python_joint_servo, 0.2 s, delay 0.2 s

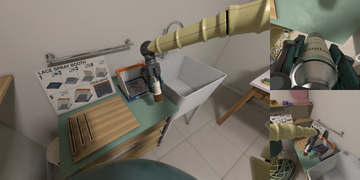R joints 128 22 49 104 -45 -89 22, 617 -88 174, -39 -28 -88, 58 -81 0, 50. Torso joints 526. Base. Camera 132 6 600, 73 5 -68, 7 -100 0
arm.servo_j([2.241, 0.380, 0.863, 1.818, -0.790, -1.549, 0.392])
arm.gripper.move(0.050)
torso.move(0.526)
base.move(0.000, 0.000, 0.000)

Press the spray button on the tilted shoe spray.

arm.servo_j([2.170, 0.399, 0.850, 1.806, -0.938, -1.394, 0.321])
arm.gripper.move(0.041)
torso.move(0.525)
